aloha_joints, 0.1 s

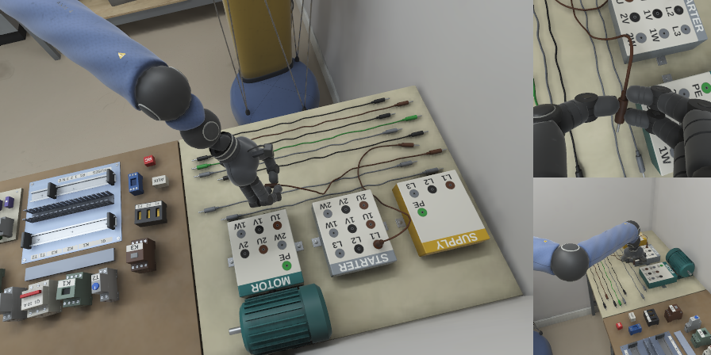R joints 85 48 -97 89 -50 6 154, 915 -244 120, 26 42 -87, 91 -41 8, 6, tips 0 -15 158, 15 14 160, -15 14 160. Torso joints 810. Camera 1202 -291 846, -40 4 -92, 31 95 -9
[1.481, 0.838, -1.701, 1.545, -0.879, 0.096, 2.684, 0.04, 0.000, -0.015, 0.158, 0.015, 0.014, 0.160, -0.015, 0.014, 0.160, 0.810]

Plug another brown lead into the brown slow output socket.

[1.389, 0.870, -1.625, 1.584, -0.667, 0.052, 2.767, 0.00, 0.000, -0.012, 0.157, 0.015, 0.012, 0.159, -0.015, 0.012, 0.159, 0.810]
